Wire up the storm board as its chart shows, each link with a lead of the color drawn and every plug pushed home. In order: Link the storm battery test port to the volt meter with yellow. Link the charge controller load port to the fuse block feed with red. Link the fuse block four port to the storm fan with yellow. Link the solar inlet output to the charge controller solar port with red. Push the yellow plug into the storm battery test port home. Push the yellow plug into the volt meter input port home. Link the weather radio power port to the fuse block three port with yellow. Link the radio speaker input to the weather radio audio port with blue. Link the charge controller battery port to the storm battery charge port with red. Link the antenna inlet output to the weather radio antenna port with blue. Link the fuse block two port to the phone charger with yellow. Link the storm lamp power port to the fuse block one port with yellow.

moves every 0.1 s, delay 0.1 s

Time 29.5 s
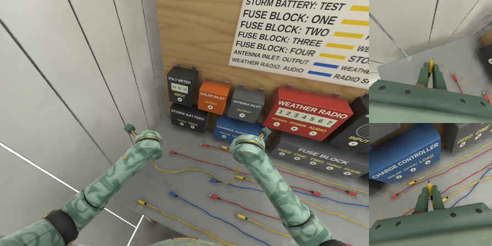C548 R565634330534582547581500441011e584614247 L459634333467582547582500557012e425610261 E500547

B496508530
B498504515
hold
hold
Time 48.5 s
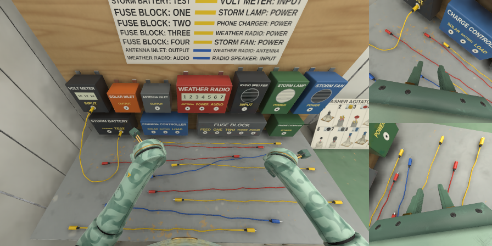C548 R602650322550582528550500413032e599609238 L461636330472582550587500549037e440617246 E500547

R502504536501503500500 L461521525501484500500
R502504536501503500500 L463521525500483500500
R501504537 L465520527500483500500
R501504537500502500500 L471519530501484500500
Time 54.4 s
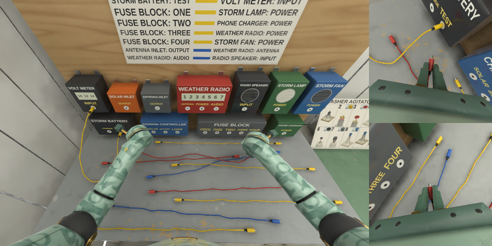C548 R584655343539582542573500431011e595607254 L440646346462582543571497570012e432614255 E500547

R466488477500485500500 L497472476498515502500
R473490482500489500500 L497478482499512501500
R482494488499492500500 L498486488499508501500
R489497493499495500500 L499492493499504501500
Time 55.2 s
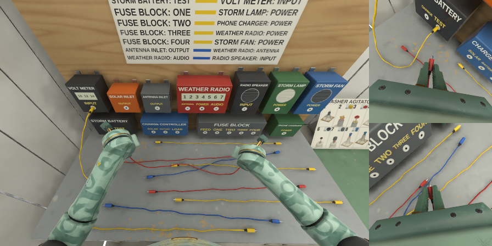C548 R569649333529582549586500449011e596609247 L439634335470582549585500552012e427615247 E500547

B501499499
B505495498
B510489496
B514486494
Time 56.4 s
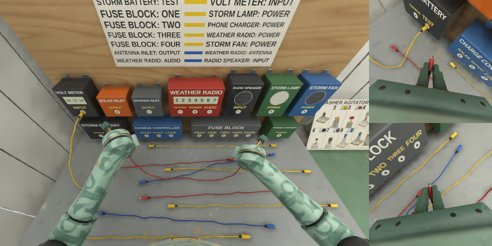C548 R569649333529582549586500449011e596609247 L439634335470582549585500552012e427615247 E500547

hold
hold
hold
R495499500500498500500 L504500499500501500500
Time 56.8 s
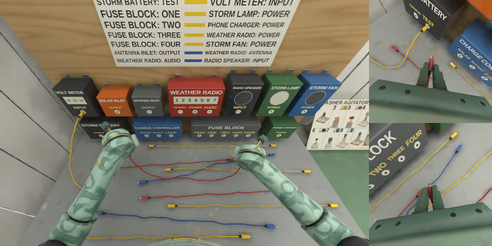C548 R569649333529582549586500449011e596609247 L439634335470582549585500552012e427615247 E500547

R488498501500495500500 L508501499500503500500
R478497502500492500500 L515503498500505500500
R469496503500489500500 L520504498500506500500
R461495503500485500500 L527506497500508500500
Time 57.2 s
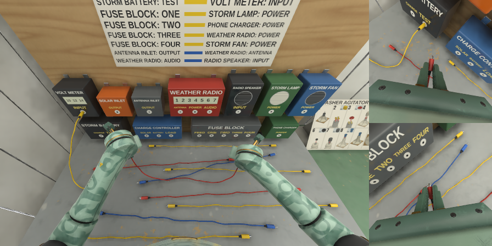C548 R563648334525582551590500457011e593610249 L443635335472582550588500548012e428616247 E500547

R455495504500483501500e491500514 L531506497500510500500
R455497507500483501500e490498517 L532507496500510500500e501500501
R458499511500484500500e489498519 L533507497500510499500e501500502
R464503517500485500500 L533507497500510499500e503500502
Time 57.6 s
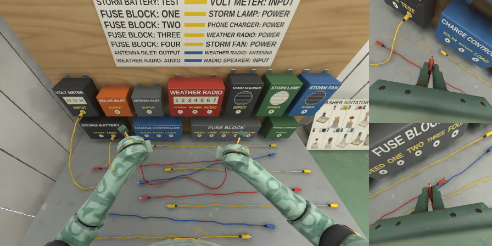C548 R544647337512582556598500480011e588609256 L456638333479582553594501535012e429616247 E500547

R471507523500487501500 L532506496500510499500
R480510526500491501500 L529505496500509500500
R487511524500493501500 L524505497500508500500
R493508518 L517503498500506499500
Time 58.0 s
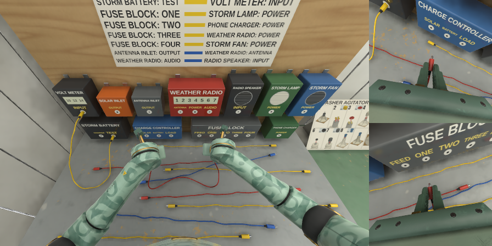C548 R533650346502582557600500496011e583607265 L469641332487582556598500522012e432616248 E500547

R496505512501497500500 L511502499500504499500
R498502506 L506501499500502500500
hold
hold
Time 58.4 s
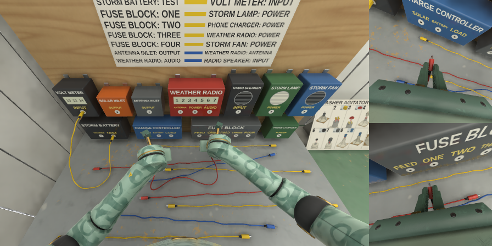C548 R531652351500582558600500500011e582606267 L474642331490582556599500517012e432616249 E500547

hold
hold
R500500500
L499500500
R499500500
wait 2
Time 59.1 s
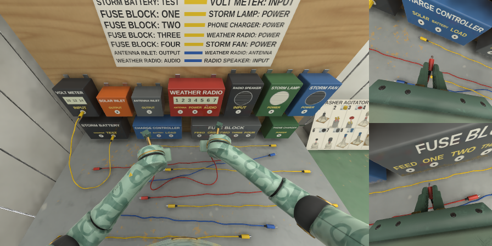C548 R531653351500582558600500500011e582606268 L473642332490582556599500517012e432616249 E500547

hold
R496500503
R491500506499500500500
R484500510
R479501514499500501500
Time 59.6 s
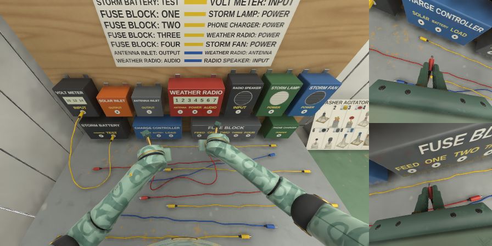C548 R528653353500582557600500500011e578606270 L473642332490582556599500517012e432616249 E500547

R480501515
R484499514499500500500
R491499512
R497499511
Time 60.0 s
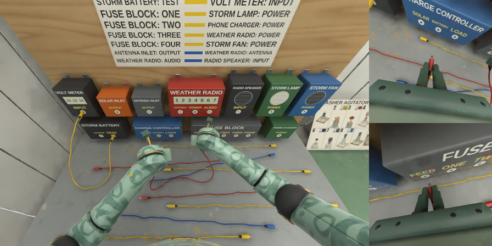C548 R521653359500583556600500500011e570603276 L473642331490582556599500517012e432616249 E500547

R500499510
R501499509
R500499509
R501499510
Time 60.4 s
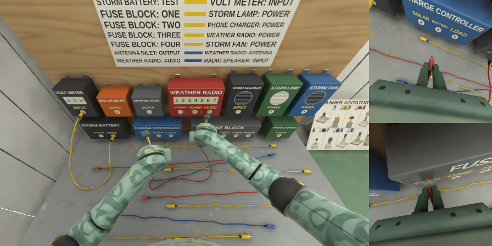C548 R520653363500583555600500500011e568602279 L473642332490582556599500517012e432616249 E500547

R501499509
R501499509
hold
R501499507
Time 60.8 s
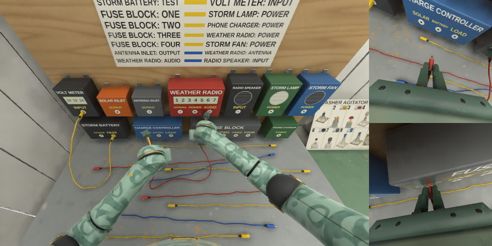C547 R520653365500584554600500500011e567601280 L473642332490582557599500517012e432616249 E500547

hold
hold
R501499508
R501499510
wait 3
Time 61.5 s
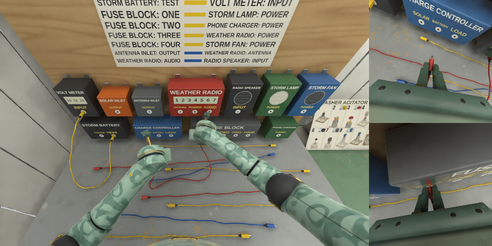C547 R520653365500584554600500500011e567601281 L473641332490582557599500517012e432616250 E500547

R501499505
R501499501e505500499
R500499500
R500499500501501500510
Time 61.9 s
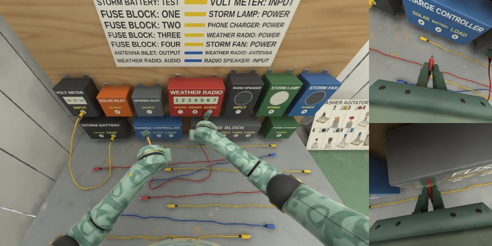C548 R520653364500584555600500500011e568601279 L473642331490582556599500517012e432616248 E500547

R500499500501501500504
hold
hold
hold
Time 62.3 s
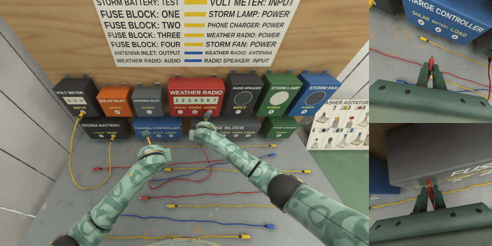C548 R520653364500583556600500499015e568601279 L473642332490582556599500517012e432616249 E500547

hold
hold
R500501497502500500500
R500501494503500500500
R500501494503500500500
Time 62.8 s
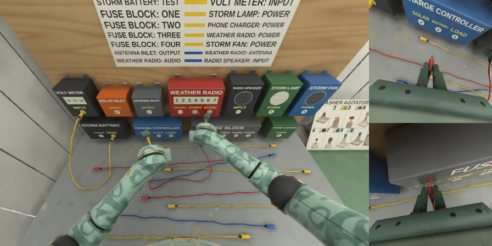C548 R520653363500582558600500499015e569602278 L473642332490582556599500517012e432616249 E500547

R500501497
hold
R501500499
R501500499500500500485
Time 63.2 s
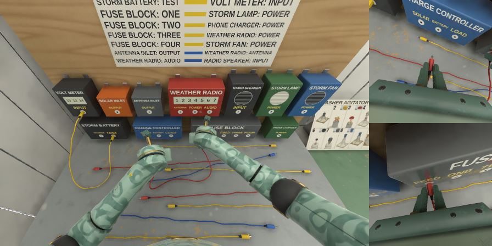C548 R520654362500581559600500499015e570603277 L473642331490582556599500517012e432616249 E500547

hold
hold
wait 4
R500499501
R500499503
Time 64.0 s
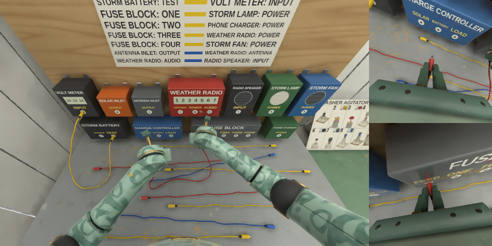C548 R520654362500581559600500499011e570603277 L473642332490582556599500517012e432616249 E500547

R500499506
R501498508
hold
hold
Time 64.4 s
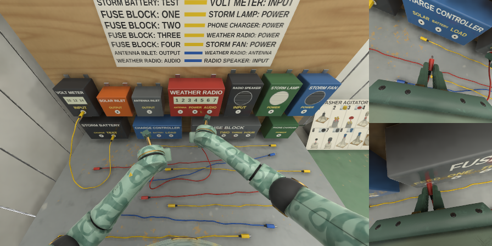C548 R520654363500582558600500500011e569602278 L473642332490582556599500517012e432616249 E500547

R501499502
R500499499
R500498498
hold
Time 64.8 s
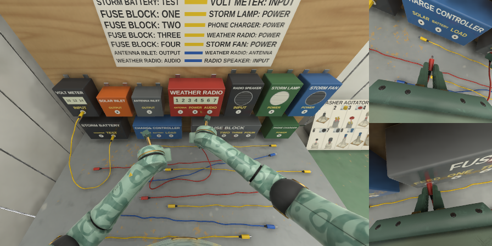C548 R520654362500581558600500499011e570603276 L473642331490582556599500517012e432616248 E500547

hold
R500499499 L500499499
hold
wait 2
R500499499500500500512
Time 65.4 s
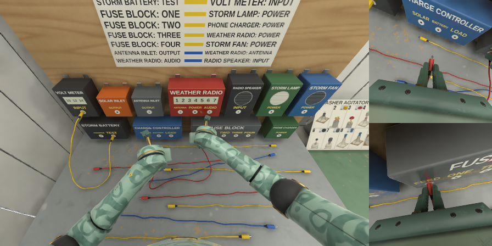C548 R520654362500581559600500499011e569603277 L473642331490582556599500517012e432616248 E500547

hold
hold
R500497497
R501494495
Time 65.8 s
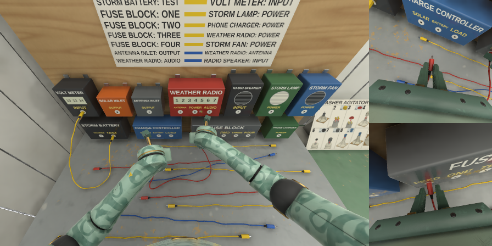C548 R520653362500581559600500499023e570603276 L473642331490582556599500517012e432616249 E500547

R501489490
R500486484 L500500500
R500483477 L500502505500501500500
R503483471500500500496 L500506512500503500500
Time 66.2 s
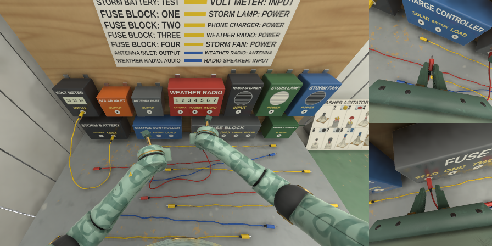C548 R520647355500581559600500500023e573606272 L473642332491582556599500517012e432616249 E500547

R511486471 L501511520500506500500
R521490474 L501514528500508500500
R529495480501501500500e529501483 L501516531500508500500
R533499488 L501515530500508499500
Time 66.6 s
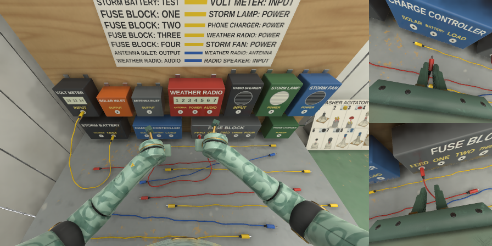C548 R529643344500580559600501499019e582608263 L474648343495582557600501507012e429613258 E500547

R528501494 L501511523501506499500
R520501497 L501507515501504499500
R511500498 L500504507500503500500
L500501502
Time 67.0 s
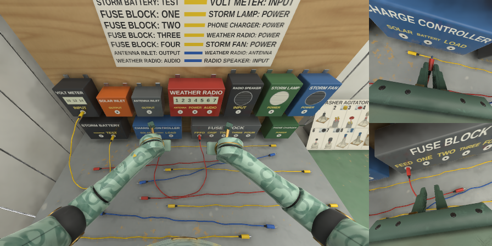C548 R538643343500580560600501499019e590607260 L474652351500582557600500500012e428610263 E500547

hold
hold
hold
L505500501
L511501504
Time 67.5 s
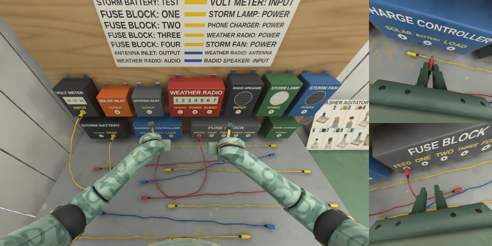C548 R538643343500580560600500499019e590607260 L475652351500582557600500500012e429610264 E500547

L519502507501500500500
L524502509e517496512
L522502509
L515501510
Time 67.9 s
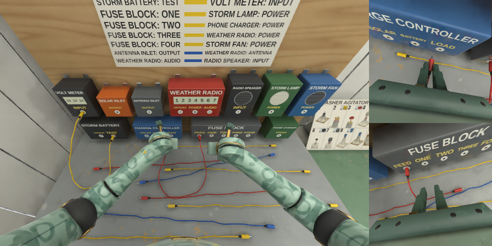C548 R538643343500580560600501499019e590607260 L483653355500582558600500500012e436609269 E500547

L508500510
L503499510
L500499510
L500499509
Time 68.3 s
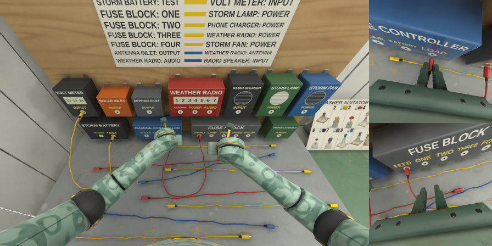C548 R538643343500580560600501499019e590607260 L485653359500582558600500500012e439607272 E500547

L500500509
L500500511
L500500511
L500500510
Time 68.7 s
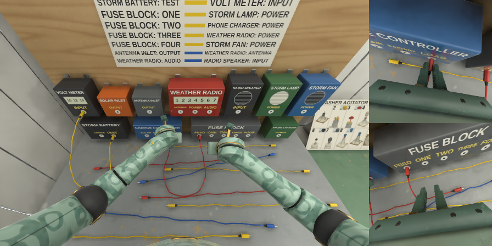C547 R538643343500580560600500499019e590607261 L485653362500582557600500500012e440605275 E500547

hold
L500499508
hold
hold
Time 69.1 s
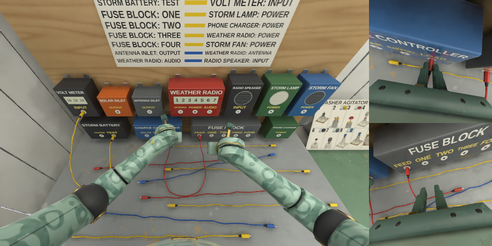C547 R538643343500580560600500499019e590607261 L485653362500583556600501500012e440605275 E500547

L500499503
L500499499
L500499498
L501499498
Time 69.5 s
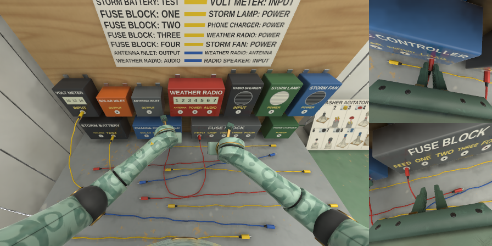C548 R538643343500580560600501499019e590607260 L485653361500582558600500500012e439606273 E500547

hold
hold
L501499498501500500512
hold
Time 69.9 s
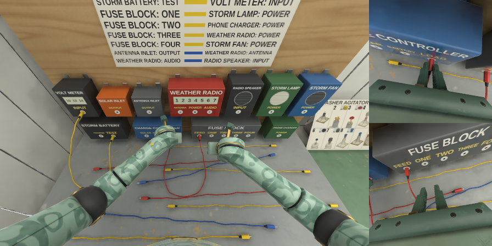C548 R538643343500580560600500499019e590607260 L485653361500581558600500500024e439606273 E500547

hold
hold
R501500500500499500496
R506501499 L499497498
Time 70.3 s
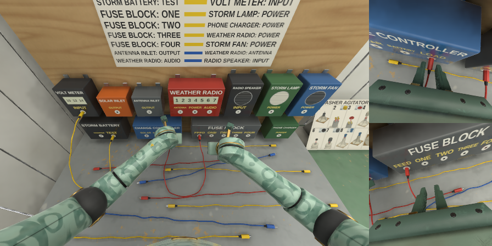C548 R538643343500580560600501499015e591607260 L486653361500581558600500500024e439606273 E500547

R513501499501500500497 L500494495
R524503499501500499500 L500489489
R534505499501499500497 L500485484500500500497
R544507498501498500500 L499484477e492508486
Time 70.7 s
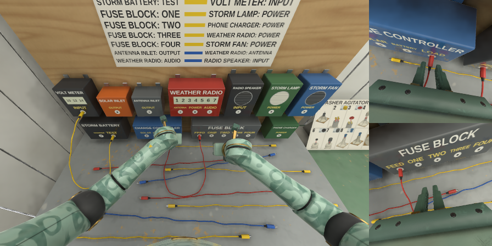C548 R548645342500580561600500500009e598604257 L485649356500581559600500500021e438608270 E500547

R550507498501498500500 L496484472500500500493
R553507499501498500500e539476486 L488489471
R553507499501498500500e536474487 L479495475501499500495
R553507499502499500500e532474487 L467503483502499500500
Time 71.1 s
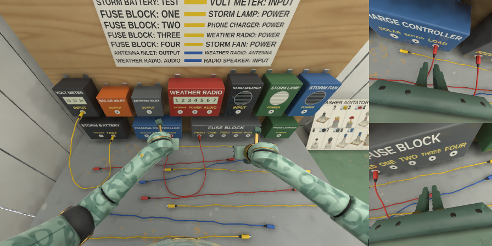C548 R570648342498579562600500503009e614595251 L480644345500581559600500500007e431612261 E500547

R552507498502499500491 L457509490502499500493
R552508498501498500500 L452512494503499500500
R551507499501498500500 L450513496503499500500
R547507499 L454512497503499500500e462489486
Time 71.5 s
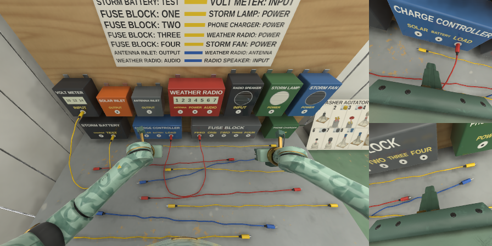C548 R592652342497577563600500505000e625584246 L461649342499578562600500501000e415611253 E500547

R540505499501499499500 L461510497502499500500e468489489
R529503499 L472507498502499500500
R518503499 L482505499
R508501499 L491502500
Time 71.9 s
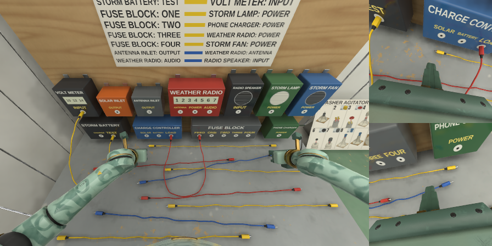C548 R605654341497577564600499506000e629579244 L448652341499576565600499502000e404607249 E500547

R503500500
hold
hold
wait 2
B500497500
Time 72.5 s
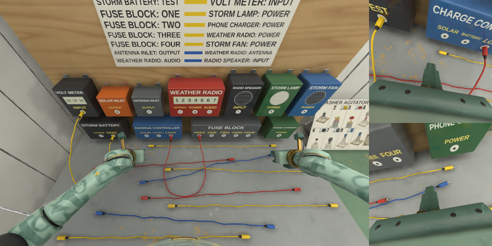C548 R606654341497577564600499506000e629579244 L448653341499576565600499503000e404607249 E500547

B501487500
B502476500
B502469500
B501469499
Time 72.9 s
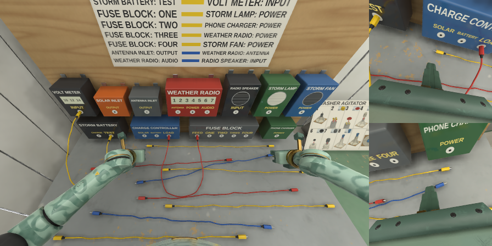C548 R606654341497577564600499506000e631579244 L448653341499576565600499503000e406607249 E500547

B501477500
L497500499
hold
hold
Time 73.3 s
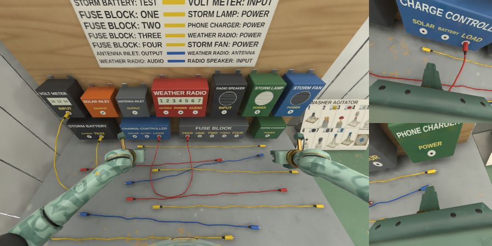C548 R606654341496577564600500506000e628579245 L447652341498576565600500503000e403607248 E500547

hold
hold
hold
hold
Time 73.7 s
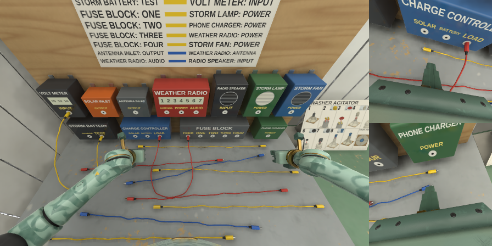C548 R606654341497577564600499506000e628579245 L447652341499576565600500503000e404607248 E500547

hold
hold
R500501501 L500500501
R498504505501501500500 L499502505
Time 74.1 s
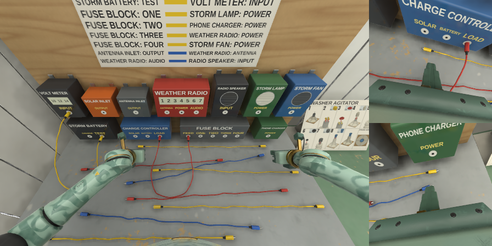C548 R606654341497577564600499506000e628579245 L447653341499576565600500503000e404607249 E500547

R496508511502502500500 L498505510501500500500
R493513518504503501500 L497509517502501500500
R492517522505503501500 L497512521503501500500
R492518520505503500500 L497512523503501500500
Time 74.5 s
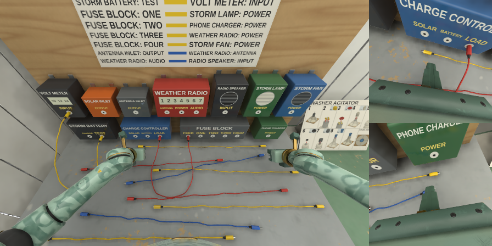C548 R604658347498574567600500503000e622587248 L447656347499575566600500502000e406607253 E500547

R494517516504502500500 L496512524503501500500
R497515509 L496512524503501500500
R499513503501501500500 L497512522503501500500
R500509498 L497511518
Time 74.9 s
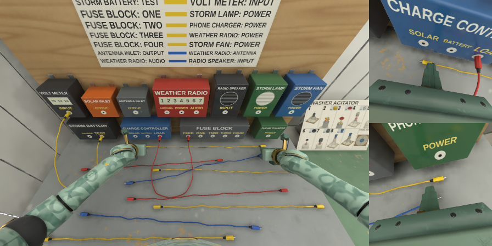C548 R602666353499571570600500501000e616593251 L445661357500572569600500501000e410606259 E500547

R500506495 L498509513502501500500
R500503491 L499507509
R500501487 L500507506
R500500485 L501506505
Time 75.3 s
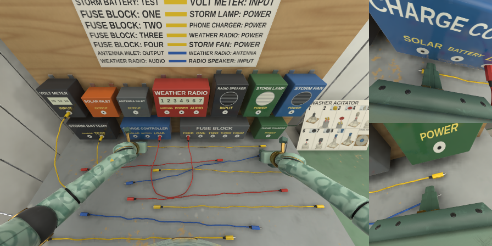C548 R602668350500571571600500500000e616594248 L444665363500571571600500500000e413606262 E500547

R500501484 L500506505
R500501485 L500505504
R500499489 L500503502
R500492498 L500501497499501500500
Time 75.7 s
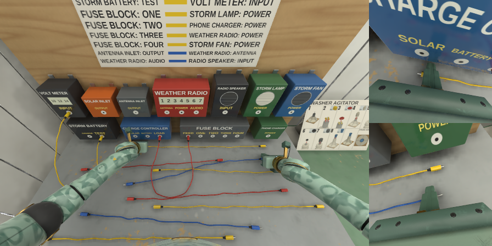C548 R602668344500571571600500500000e618594243 L445668365500571571600500500000e415606264 E500547

R501486507 L500500493499503500500
R504488517 L500500490499504500500
R507493525 L500501489499505500500
R509497529 L500502488498505500500
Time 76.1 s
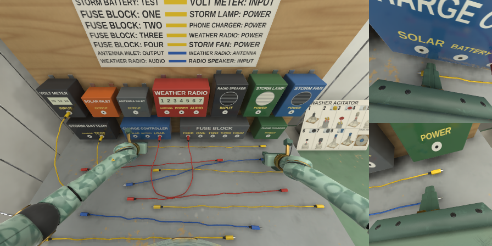C548 R603664349500571571600500500000e618592249 L445667362503571570600500495000e411605262 E500547

R510500530 L500501488498505500500
R508502526 L501500488498505500500
R505503520 L500501488499505500500e487494497
R503505513 L500501488499505500500e487494497
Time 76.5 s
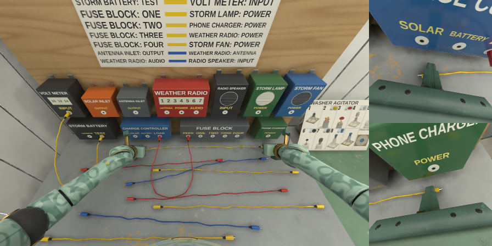C548 R606664361500571571600500500000e614590260 L445668357508573568599500488000e406604260 E500547

R501507509 L500502487498505501500
R500507507 L499503487498505501500
R499507505 L500504486498506501500
R500504502500499500500 L499505486498506501500
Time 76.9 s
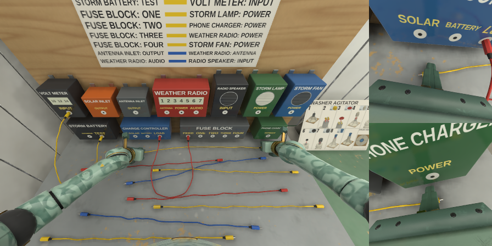C548 R607667365500571571600500500000e611591264 L445667353513573567598500481000e401602258 E500547

R499502497499497500500 L500505486497505500500
R500500493498493500500 L499506486497504501500
R499500489498490500500 L500506488497503501500
R499500486497490500500 L499503493497501501500
